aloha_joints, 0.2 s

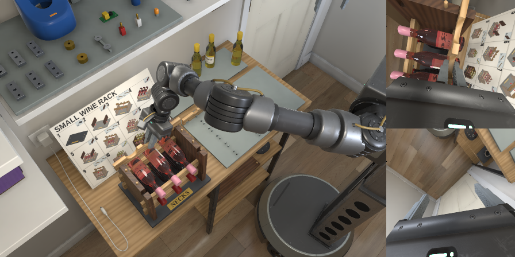R joints 141 54 -141 119 -71 21 -172, 431 -420 291, 0 0 -100, 68 74 0, 110. L joints 113 37 -138 71 -73 5 19, 609 547 230, 8 40 -91, 98 -18 0, 12. Torso joints 875. Base. Camera 135 903 1216, 34 -42 -84, -78 -62 0
[1.978, 0.654, -2.408, 1.236, -1.267, 0.089, 0.335, 0.11, 2.468, 0.940, -2.467, 2.079, -1.236, 0.365, -2.995, 1.00, 0.875, 0.000, 0.000, 0.000]

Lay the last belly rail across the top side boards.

[1.964, 0.656, -2.406, 1.215, -1.257, 0.107, 0.318, 0.10, 2.467, 0.940, -2.467, 2.079, -1.236, 0.365, -2.996, 1.00, 0.875, 0.000, 0.000, 0.000]
